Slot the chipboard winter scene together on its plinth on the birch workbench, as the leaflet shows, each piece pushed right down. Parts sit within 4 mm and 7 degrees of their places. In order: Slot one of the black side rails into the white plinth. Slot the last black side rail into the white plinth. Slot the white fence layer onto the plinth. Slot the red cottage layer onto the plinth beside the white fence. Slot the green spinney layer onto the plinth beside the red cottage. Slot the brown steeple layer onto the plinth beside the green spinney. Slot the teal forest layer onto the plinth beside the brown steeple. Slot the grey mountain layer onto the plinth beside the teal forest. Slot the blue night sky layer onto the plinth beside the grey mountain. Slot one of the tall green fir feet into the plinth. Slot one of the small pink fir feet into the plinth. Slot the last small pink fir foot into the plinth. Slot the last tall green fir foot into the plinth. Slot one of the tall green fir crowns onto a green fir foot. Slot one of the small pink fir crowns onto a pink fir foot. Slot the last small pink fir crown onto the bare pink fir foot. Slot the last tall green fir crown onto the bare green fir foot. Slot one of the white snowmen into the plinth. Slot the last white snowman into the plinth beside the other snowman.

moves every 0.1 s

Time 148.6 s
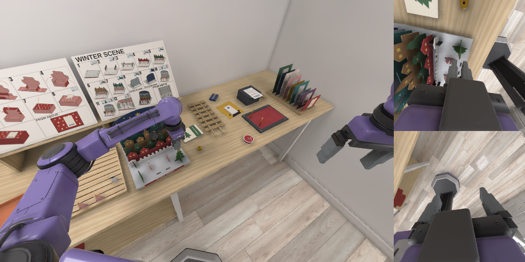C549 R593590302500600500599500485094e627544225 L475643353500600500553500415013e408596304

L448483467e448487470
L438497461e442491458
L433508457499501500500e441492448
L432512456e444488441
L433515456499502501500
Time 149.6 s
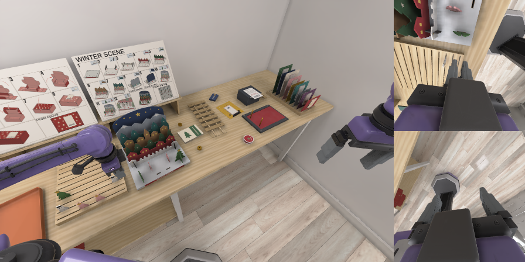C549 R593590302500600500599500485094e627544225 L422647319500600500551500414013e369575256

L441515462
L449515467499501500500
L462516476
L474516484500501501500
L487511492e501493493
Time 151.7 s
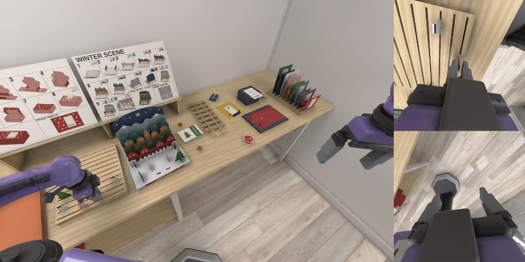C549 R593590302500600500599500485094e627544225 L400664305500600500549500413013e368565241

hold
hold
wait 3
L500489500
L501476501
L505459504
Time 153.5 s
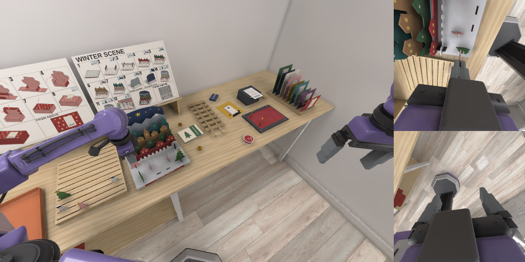C549 R593590302500600500599500485094e627544225 L438640335500600498552499414003e378588277

L564503549501499500500e554526560
L557509544e552521548
L549515537502499500500e547517536
L534520526e535516522
L520522515
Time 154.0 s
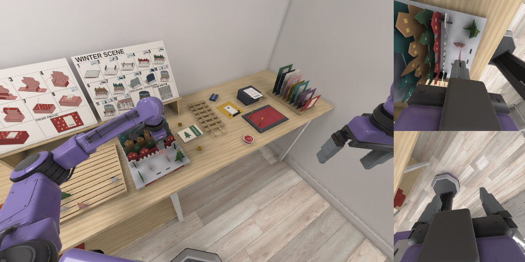C549 R593590302500600500599500485094e627544225 L461644353499600499553499415003e399598297

L508517507
hold
hold
hold
hold
hold
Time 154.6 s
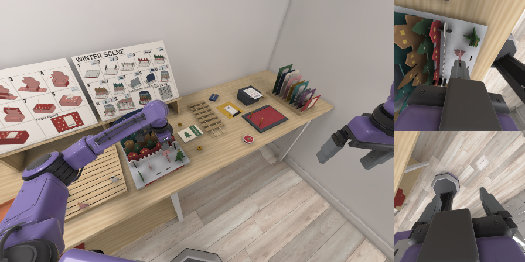C549 R593590302500600500599500485094e627544225 L463649355500600500553500415003e401600298

hold
L500500500
L500501500
L501506500
L501512500
L500516500
L500518500
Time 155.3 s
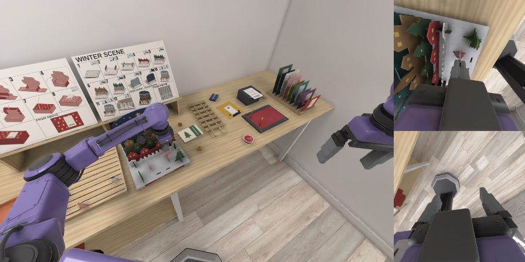C549 R593590302500600500599500485094e627544225 L463652355500600500553500415003e402601298

L500518500
L500518500e503510497
L500516500500499500500e502510497
L500515500
L500510500
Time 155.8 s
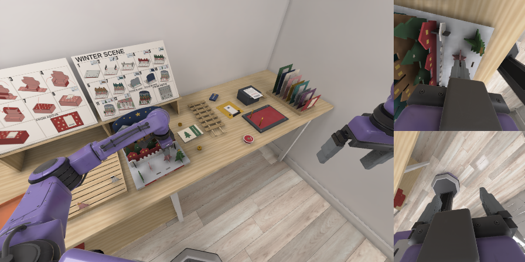C549 R593590302500600500599500485094e627543225 L463660355500600500553500416003e403605297

hold
hold
hold
hold
L499502500500500500510
hold
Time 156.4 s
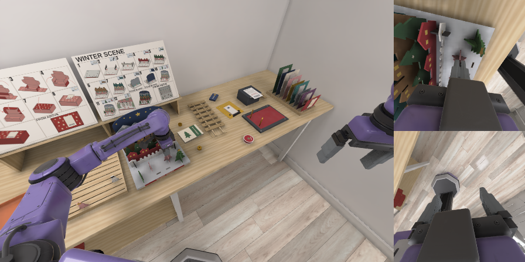C549 R593589302500600500599500485094e627544225 L463660355500600500554500416003e403605297

hold
L500500500
hold
hold
L500488500
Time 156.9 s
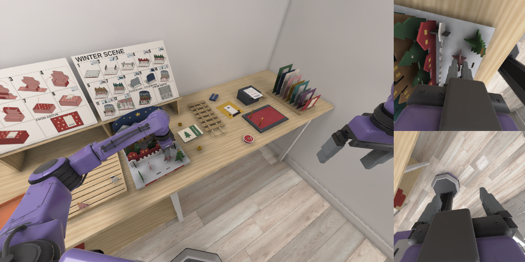C549 R593589302500600500599500485094e627543225 L463660355500600500554500416013e403605297

L499476500
L496459497e492483502
L490452492e487480499
L478454483499501500500e476479490
L464464474499501500500e464479479
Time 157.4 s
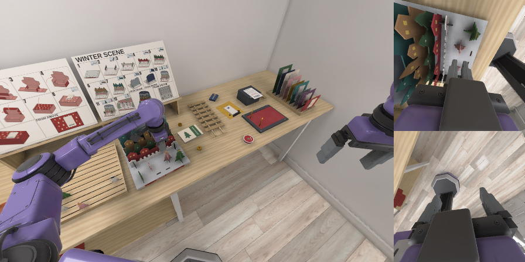C549 R593590302500600500599500485094e627544225 L459644351500600500553500415013e398599296

L450481464e453482463
L441495456499501500500
L436506451499501500500
L434510450
L434512450499501500500
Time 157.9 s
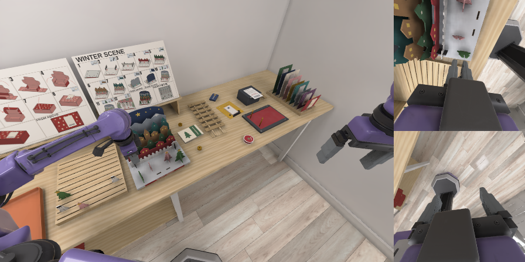C549 R593590302500600500599500485094e627544225 L434643332500600501552500415013e377588275

L434513451
L434513451499502500500
L434513451
L434512451e500445434
L436513452500501500500e507453440
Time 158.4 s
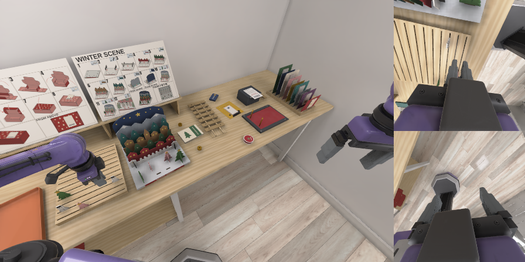C549 R593590302500600500599500485094e627544225 L406648311500600500551500414013e369565245

L442514456e511463452
L450514462
L462515472499501501500
L474515481
L486511490
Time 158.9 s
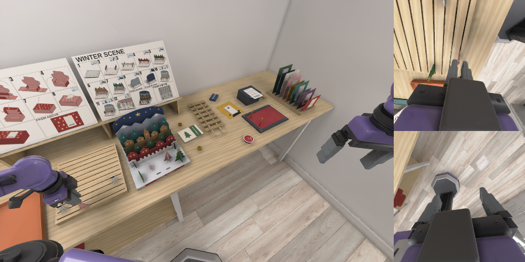C549 R593590302500600500599500485094e627544225 L388654298500600500549500413013e372554229

hold
hold
hold
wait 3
L501509501
L501517501500500499500
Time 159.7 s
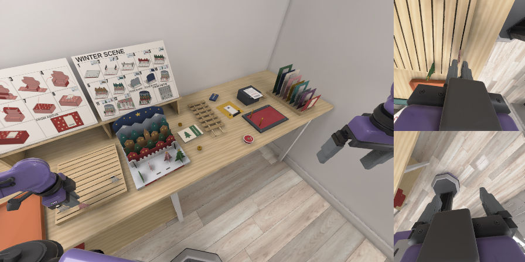C549 R593590302500600500599500485094e627544225 L387656297500600500549500413013e372554229

L501523501
L500521500
L500514500
hold
hold
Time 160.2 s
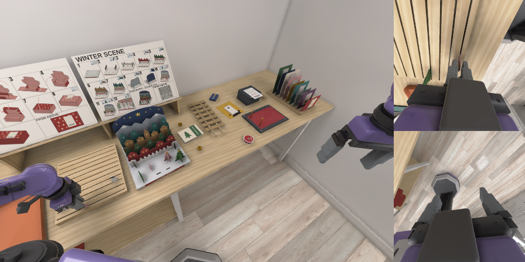C549 R593590302500600500599500485094e627544225 L387663297501600499549499413013e371558232

L500500500
L500500500501500500487
hold
hold
hold
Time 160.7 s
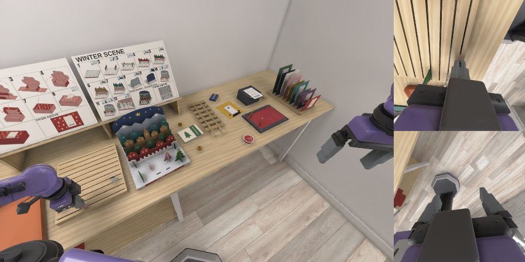C549 R593590302500600500599500485094e627544225 L387663297500600500549500413003e371558232

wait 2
L500490500
L500478500
L503462503
L508453506
L519452514499499500500
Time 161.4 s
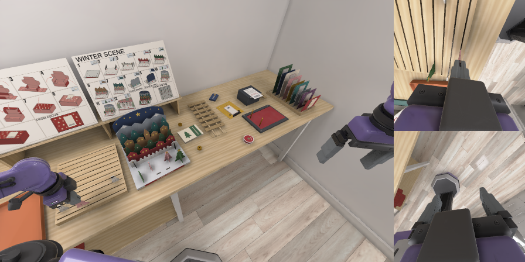C549 R593590302500600500599500485094e627544225 L388655298500600501549500413003e373554227

L529458522
L542470533
L552482541
L559492547500499499500
L561497548
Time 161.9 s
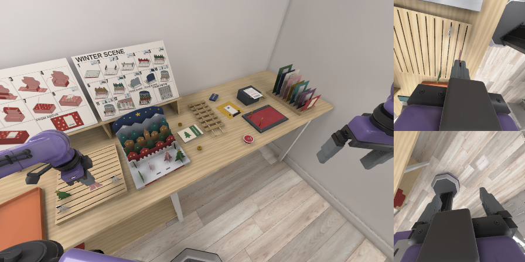C549 R593590302500600500599500485094e627544225 L403640310500600499550499413003e369561240

L562499549501498499500
L562500548501498500500
L561502547e522556572
L559504546e530548567
L553509541e533535558
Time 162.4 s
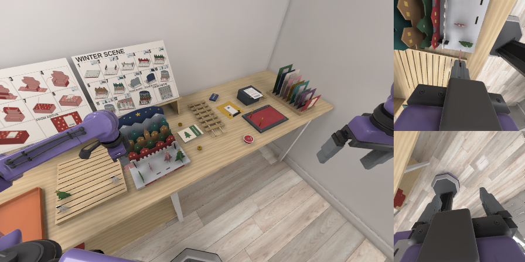C549 R593590302500600500599500485094e627544225 L429640330501600499552499415003e374585271

L544515534501499500500e532530545
L530520523
L517521513
L507515505
hold
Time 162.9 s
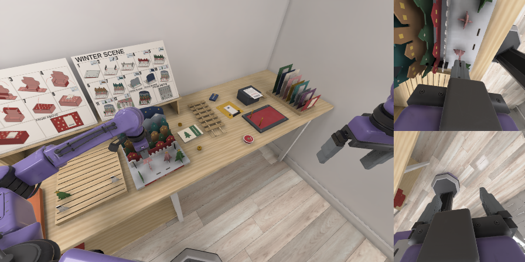C549 R593590302500600500599500485094e627544225 L444647342500600500553500415003e384595284

L499502500
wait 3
L500500500
hold
hold
L500501500
L500503500
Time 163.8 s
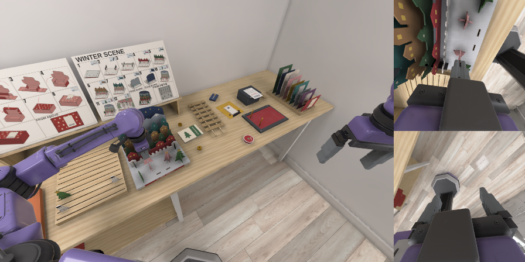C549 R593590302500600500599500485094e627544225 L444648343501600500553500415003e384595284

L500508500
L500512500
L500516500
L500517500
L500518500
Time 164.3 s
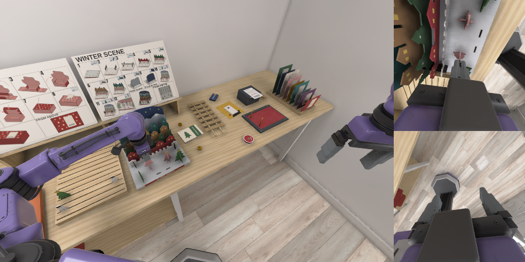C549 R593590302500600500599500485094e627544225 L444653343500600500553500415003e384596284

L500518500e502509498
L500517500
L500515500
L500509500
hold
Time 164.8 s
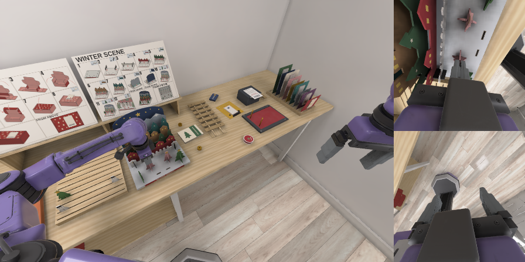C549 R593590302500600500599500485094e627544225 L444660343501600500553500415003e385599283

hold
hold
L500503500500500500510
hold
hold
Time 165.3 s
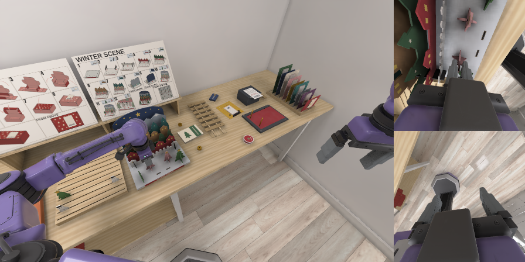C549 R593590302500600500599500485094e627544225 L444661343500600500553500415013e385599283

hold
hold
hold
hold
L500490500
L499479500
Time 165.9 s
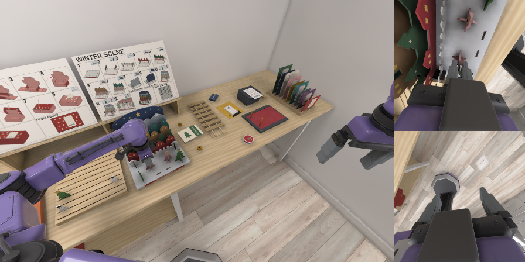C549 R593590302500600500599500485094e627544225 L444660343500600500553500415013e385599283

L496463498
L490456495e491484495
L477458489
L462468483499501500500
L447483477
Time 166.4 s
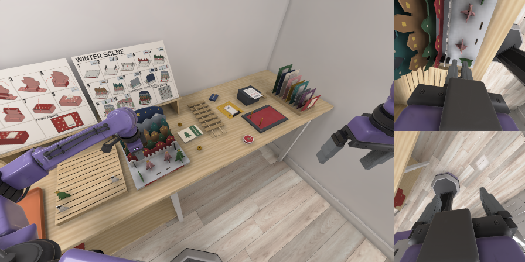C549 R593590302500600500599500485094e627544225 L437644340500600501553501415013e379591278

L437493473
L432501470499501500500
L430504470
L431506469
L431507470500501501500
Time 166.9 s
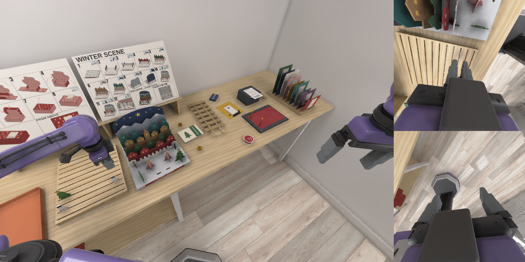C549 R593590302500600500599500485094e627544225 L410644328501600500552500414013e369574255

L431507469e499462454
L430507470500501501500
L431507470
L433507471500501500500
L439508473
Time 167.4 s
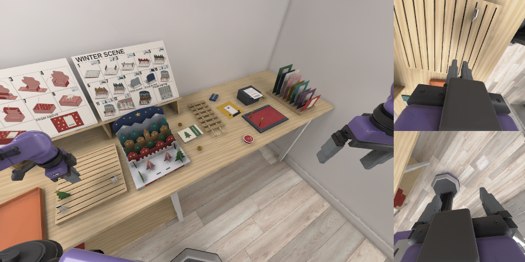C549 R593590302500600500599500485094e627544225 L380647314500600500551500414013e369561237

L446509476500501500500
L460510482
L472511488
L486508494
hold
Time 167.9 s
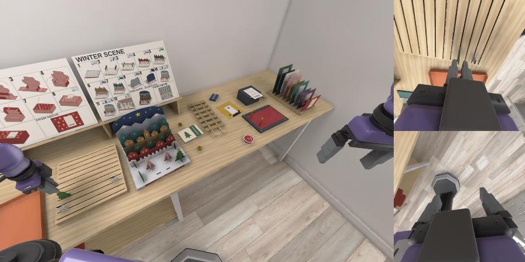C549 R593590302500600500599500485094e627544225 L363651307500600500550500413013e370559231

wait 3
L500500500
hold
hold
L500501500499501500500
L499504500
L499512501
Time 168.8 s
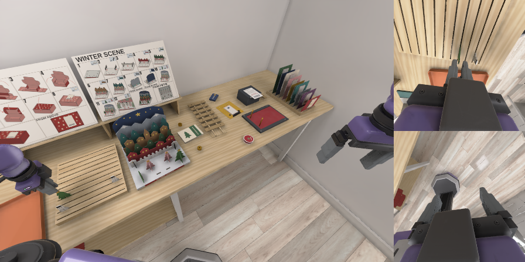C549 R593590302500600500599500485094e627544225 L363652307500600500549500413013e370559232

L500520500
L500524500
L500523499
L500515500
hold
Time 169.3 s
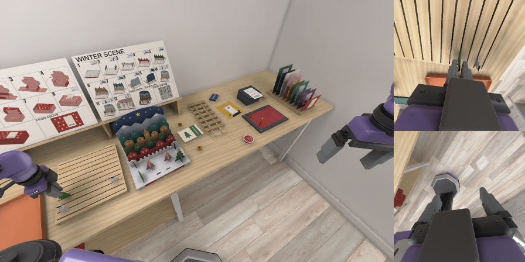C549 R593590302500600500599500485094e627544225 L363660307500600499549499413013e369562235

hold
L500500500
L500500500500500501487
hold
hold
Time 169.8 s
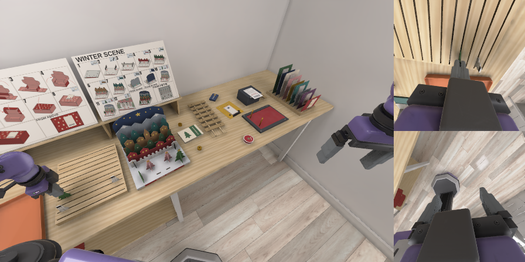C549 R593590302500600500599500485094e627544225 L363661307499600499549500413003e369562235

hold
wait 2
L500489500
L501477500e503490493
L504461501
L510452503
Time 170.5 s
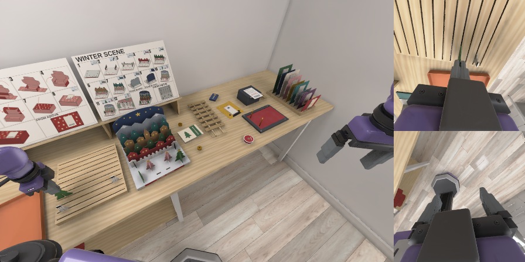C549 R593590302500600500599500485094e627544225 L363652307499600500549500413003e370560233

L524452507
L537458511500499499500
L553471516
L565482520
L574492522499499500500
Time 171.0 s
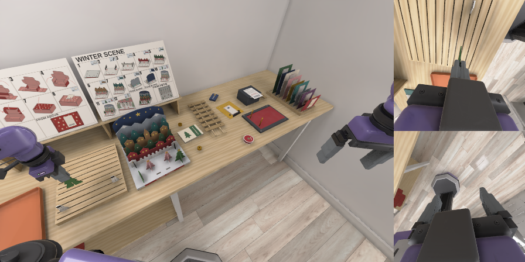C549 R593590302500600500599500485094e627544225 L380638312499600500550500413003e371557233

L576497522
L577500522500498500500
L576500522
L576501522500498499500
L574502522
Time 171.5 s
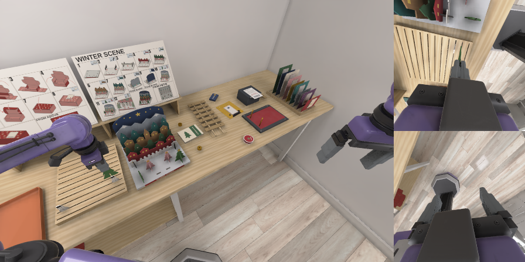C549 R593590302500600500599500485094e627544225 L416637323499600499552500415003e369570252

L568505521
L559508518501499500500e518539550
L543513513
L528515508
L513512503
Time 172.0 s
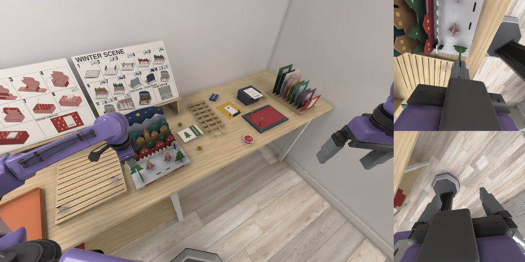C549 R593590302500600500599500485094e627544225 L436642329499600499553500415003e375586272

hold
hold
hold
L500500500
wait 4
L499502499
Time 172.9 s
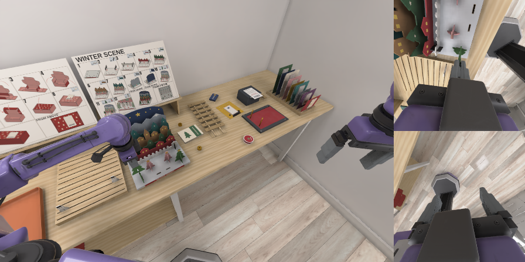C549 R593590302500600500599500485094e627544225 L437643329499600500553500415003e375587273

L499508499
L500515499
L500520499
L500522500
L500522500
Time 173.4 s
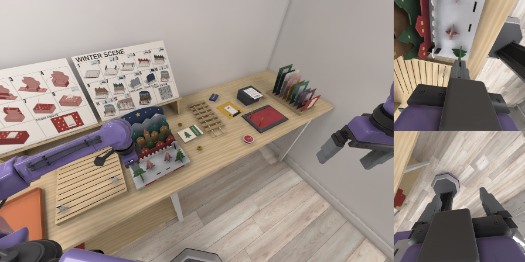C549 R593590302500600500599500485094e627544225 L437649329499600500553500415003e376588272

L500521500
L500520499
L500518500
L500512500
hold
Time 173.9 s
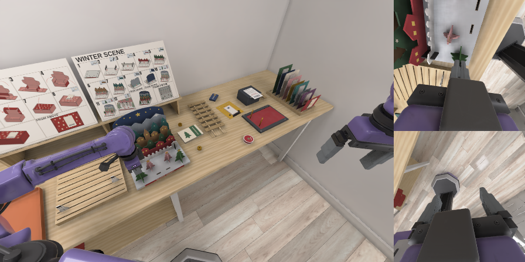C549 R593590302500600500599500485094e627544225 L437657329499600500553500415003e376591273

L500502500500499500500
hold
hold
L500502500499500500510
hold
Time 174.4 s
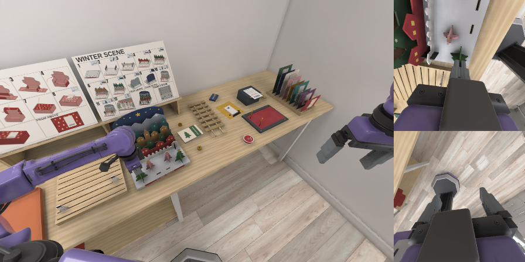C549 R593590302500600500599500485094e627544225 L437658329499600499553500415013e376591273

hold
hold
hold
hold
L500491500
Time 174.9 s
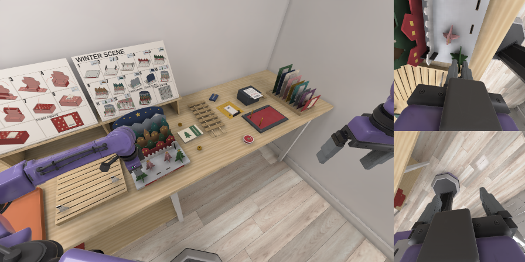C549 R593590302500600500599500485094e627544225 L437658329499600499553500415013e376591273

L499481500
L498467500e497492497
L494460499e495490494
L481465497500501500500
L465478495500502500500
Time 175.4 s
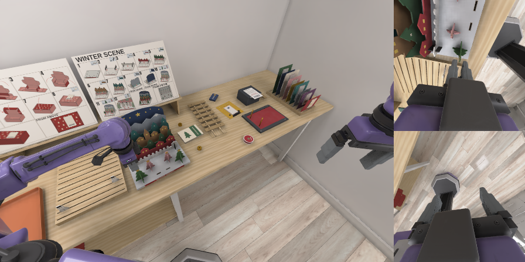C549 R593590302500600500599500485094e627544225 L435645329499600499553500415013e374587271

L451500494500502500500
L445518492500502500500
L447530493500502500500
L455531494500502500500
L469527496500502500500
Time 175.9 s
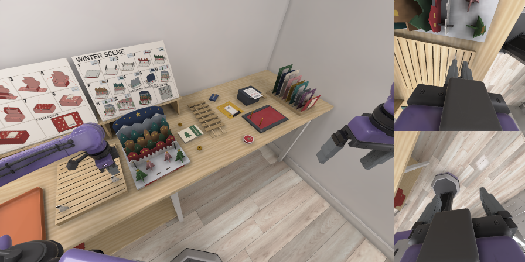C549 R593590302500600500599500485094e627544225 L414651326500600499550500414013e370577258

L481521497
L491513498
hold
hold
hold
hold
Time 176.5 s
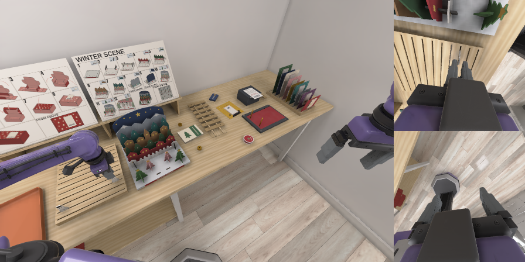C549 R593590302500600500599500485094e627544225 L409657325500600499549500413013e369576256

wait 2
L500509501501500499500
L500518501
L500524501
L500523500
L500515500
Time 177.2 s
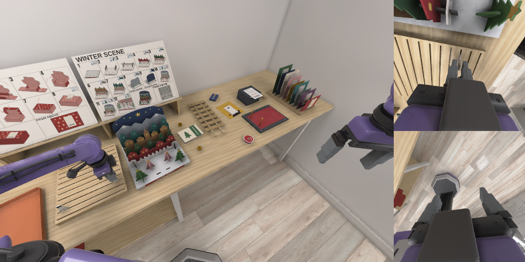C549 R593590302500600500599500485094e627544225 L409664325500600500549500413013e369578258

hold
hold
hold
L500500500500500500487
hold
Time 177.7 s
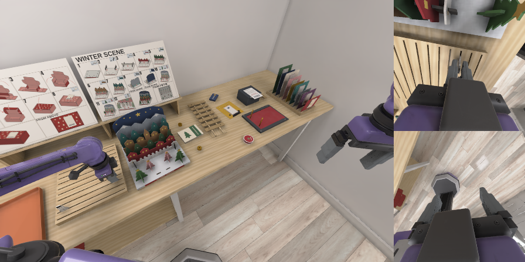C549 R593590302500600500599500485094e627544225 L409666325500600500549500413013e369578258

hold
hold
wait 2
L500489500
L501476500
L502459501
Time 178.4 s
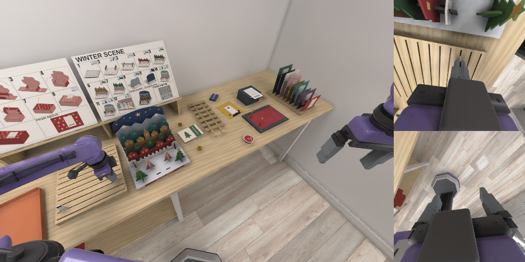C549 R593590302500600500599500485094e627544225 L409663325500600500549500413002e369577257

L506449502
L517446505
L531451508
L549463514500499500500
L563475518
